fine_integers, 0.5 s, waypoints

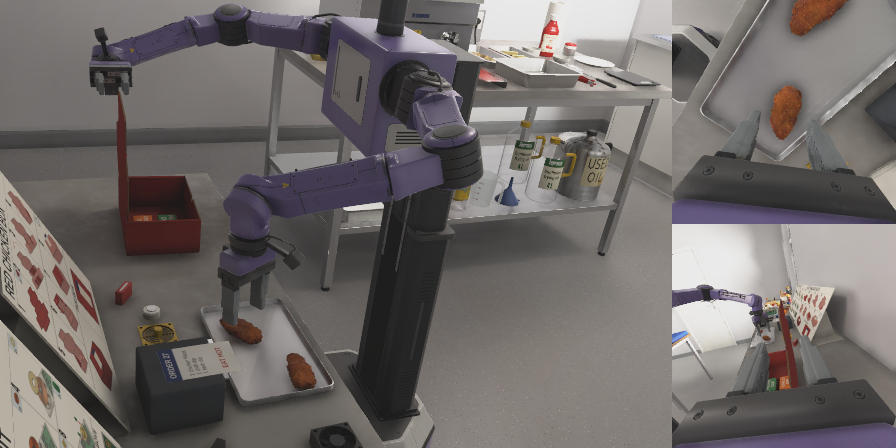R 630 -169 1104, 1 100 -2, 100 -1 -3, 42. L 461 445 896, -1 1 -100, 82 57 0, 61. Base. Camera 755 1462 1603, -36 -82 -44, -93 34 13
63019,-16859,110435,-12481,-11989,-11870,4237,46061,44510,89605,-14615,-27727,-38,6123,0,0,0

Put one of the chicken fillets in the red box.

63044,-16854,110418,-12477,-11988,-11867,4237,46049,44475,85630,-14725,-27698,-66,5723,22,-1,1
